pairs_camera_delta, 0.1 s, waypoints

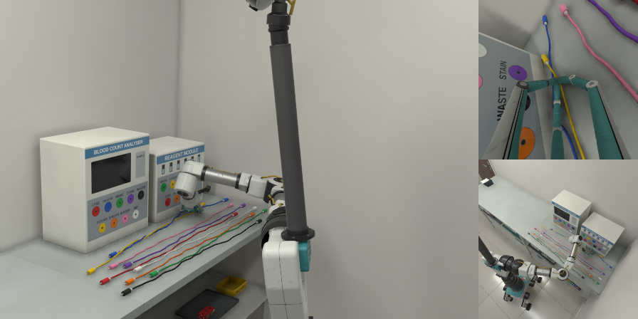R -194 222 2262, 5 41 91, -10 91 -41, 0, tips 0 -5 201, 7 1 200, -7 1 200. Base. Camera 1660, 6 -97 -23

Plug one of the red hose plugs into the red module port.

position x=+1 y=-10 z=-2 rotation rx=-0.1 ry=+0.1 rz=-0.1 thumb thumb_x=+0 thumb_y=+6 thumb_z=-2 index index_x=-8 index_y=-1 index_z=-1 middle middle_x=+7 middle_y=-1 middle_z=+0 | base forward=+0 left=+0 turn_left=+0.0
